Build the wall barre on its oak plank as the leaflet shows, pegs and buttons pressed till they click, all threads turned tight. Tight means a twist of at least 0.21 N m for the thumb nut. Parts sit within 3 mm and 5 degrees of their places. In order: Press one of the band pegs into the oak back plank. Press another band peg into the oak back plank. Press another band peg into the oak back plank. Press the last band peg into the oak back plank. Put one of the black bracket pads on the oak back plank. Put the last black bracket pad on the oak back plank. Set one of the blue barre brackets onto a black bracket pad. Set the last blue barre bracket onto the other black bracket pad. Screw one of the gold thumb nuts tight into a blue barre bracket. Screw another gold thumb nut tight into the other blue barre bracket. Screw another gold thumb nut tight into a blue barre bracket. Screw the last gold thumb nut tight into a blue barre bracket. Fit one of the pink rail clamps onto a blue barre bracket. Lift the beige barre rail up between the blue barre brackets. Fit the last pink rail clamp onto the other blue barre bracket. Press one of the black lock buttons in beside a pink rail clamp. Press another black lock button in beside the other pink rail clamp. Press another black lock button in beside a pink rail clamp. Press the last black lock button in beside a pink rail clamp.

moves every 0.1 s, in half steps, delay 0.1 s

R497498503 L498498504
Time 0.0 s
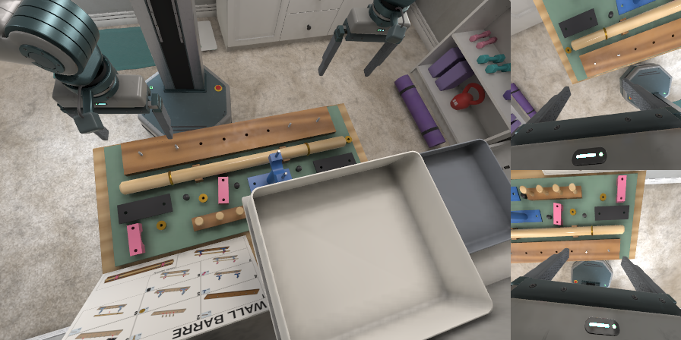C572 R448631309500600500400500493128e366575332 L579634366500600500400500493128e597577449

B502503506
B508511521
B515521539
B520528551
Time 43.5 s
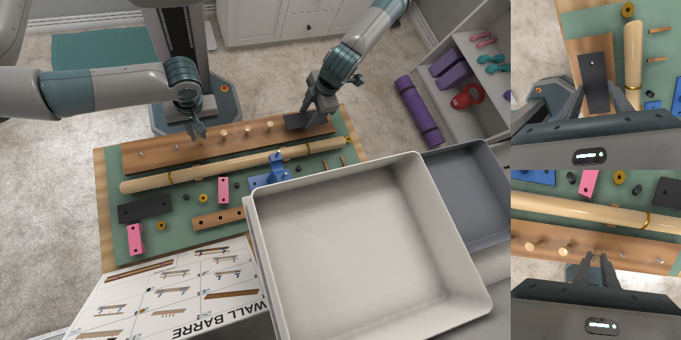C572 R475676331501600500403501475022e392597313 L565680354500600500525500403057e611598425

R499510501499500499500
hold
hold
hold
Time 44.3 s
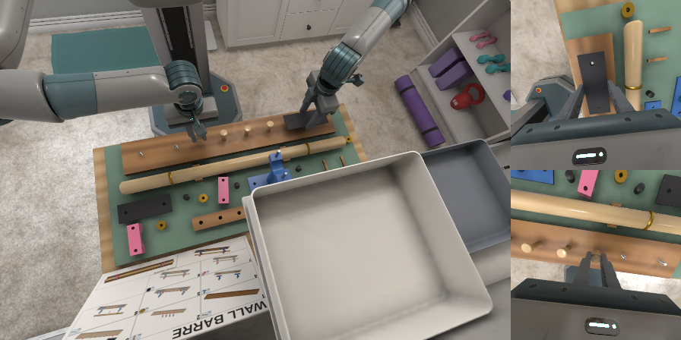C572 R475679331501600499403501475022e392599313 L565680355500600500525500403057e611598425

hold
hold
R497504503
R497494503
hold
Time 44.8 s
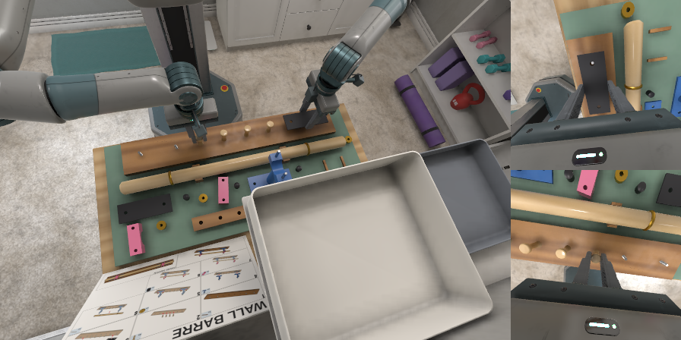C572 R475680331501600499403501475022e392600313 L565680355500600500525500403057e611598425

hold
R499492501
hold
hold
hold
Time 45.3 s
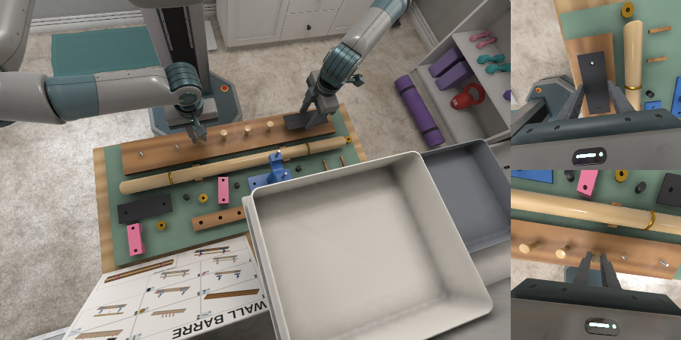C572 R475680331501600499403501475022e392600313 L566680354500600500525500403057e611598425

R499492501500500500540 L499502501
R499492501500500500540 L499506501
R497496503500500500536 L499510501
R497498503 L499512501
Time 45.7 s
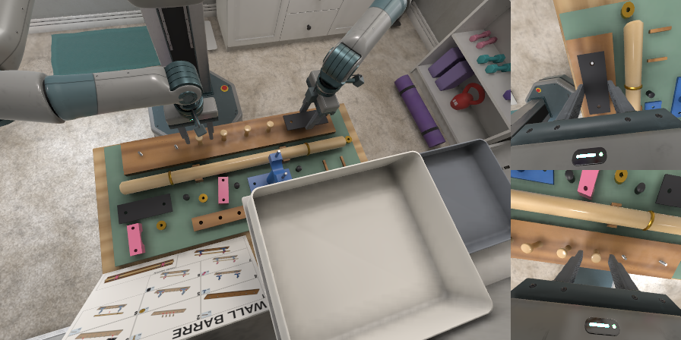C572 R475679331501600499403501475072e392599313 L566681354500600500525500403057e611598425

R496484501 L499512501
R496464498500502500500 L499510501499500499500
R493454487500510500500
R489456474500520500500
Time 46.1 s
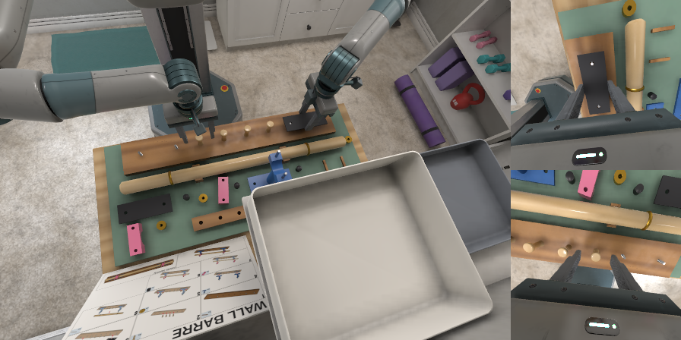C572 R475675330501600500403501476072e391597313 L566683355500600500525500403057e611599425

R482464457500532500500
R473472445500542500500 L497498500
R467482435500548500500
R461490429500552500500
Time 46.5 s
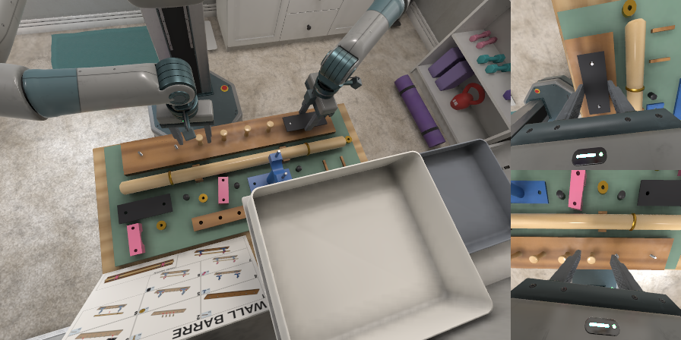C572 R472670323501600499400501495072e387594312 L566683354500600500525499403057e611599425

R458494427500554500500
R456498424500554500500
R453500421500554500500
R452502419500554500500
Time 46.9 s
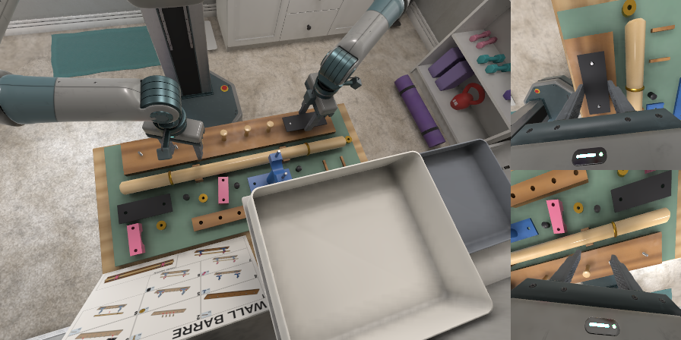C572 R466670311501600500403501523072e381594313 L566683354501600500525499403057e611599425

R449504419500554500500
R449506419500554500500e469502505
R449508419499554501500e472502505
R449510419499554501500e479502504
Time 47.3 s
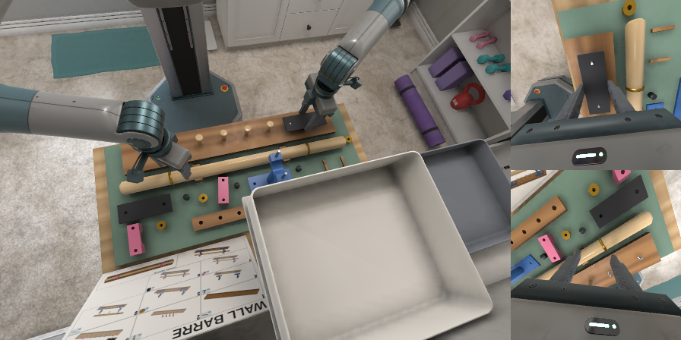C572 R459671298501600500413500550072e375595314 L566683354500600499525499403057e611599425

R449512422499554501500e479504504
R449514425500554500500
R447516429500554500500
R448518433500554500500
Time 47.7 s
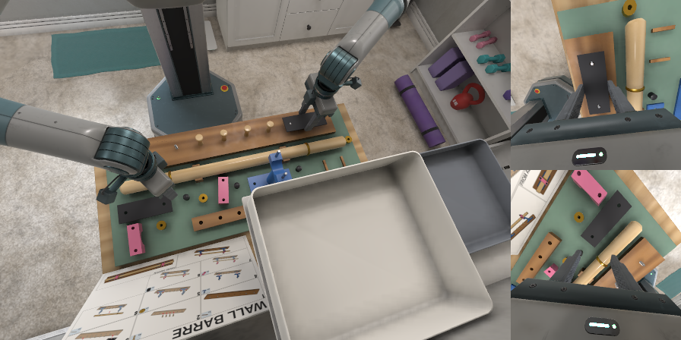C572 R451673286500600500431500573072e371595314 L566683354500600500525499403057e611599425

R447526440500554500500
R446534449499552499500
R447542462499550499500
R448548474497548500500
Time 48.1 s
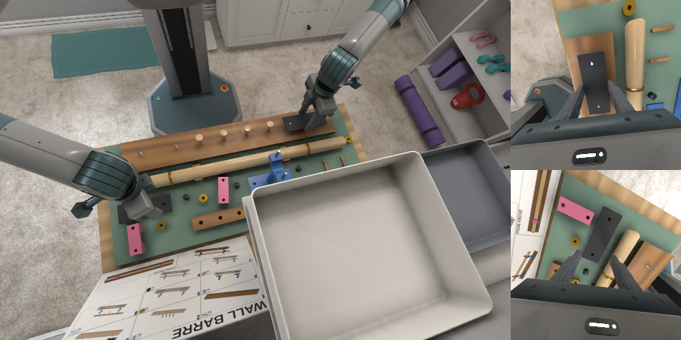C572 R444678277500600500454500589072e368598315 L566683354500600499525499403057e611599425

R452552487500542500500
R458552499500534500500
R470538503500522500500
R483522505
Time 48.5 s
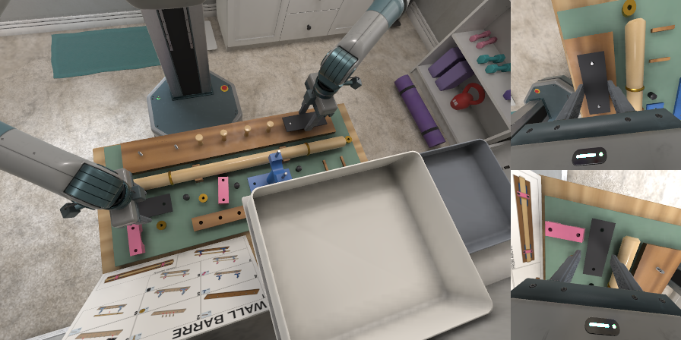C572 R437686276500600500473500596072e364602316 L566683354501600500525499403057e611599425

hold
hold
hold
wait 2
R497508500 L499512501
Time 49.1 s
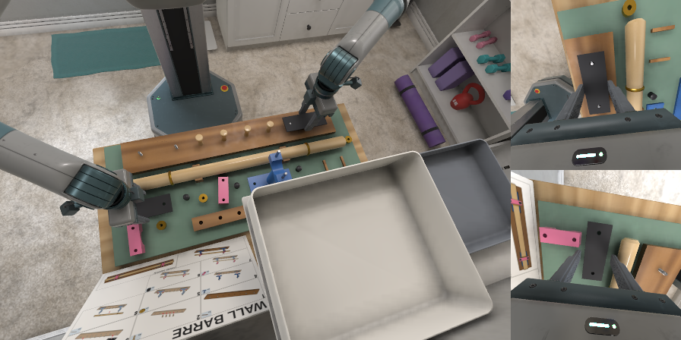C572 R436687276500600500475500597072e363603317 L566683354501600500525499403057e611599425

R497516500 L499524501
R497522500 L499528501
R499522501 L499522501
hold
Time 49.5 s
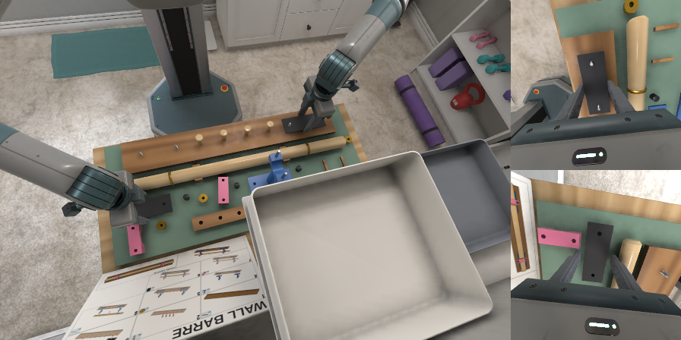C572 R436690276500600500475500597072e363605317 L566687354500600500525499403057e611601424

L498506504
R499502501
hold
hold
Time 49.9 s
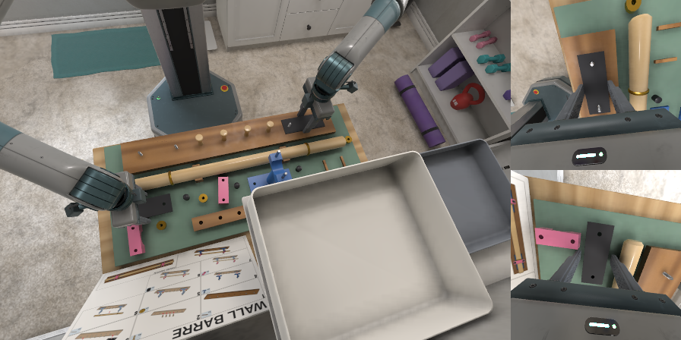C572 R436691276500600500475500597072e363605317 L566688355501600500525499403057e611601424

hold
hold
hold
L500496500
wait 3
R499498501500500500460
R499498501500500500460
R499498501500500500460
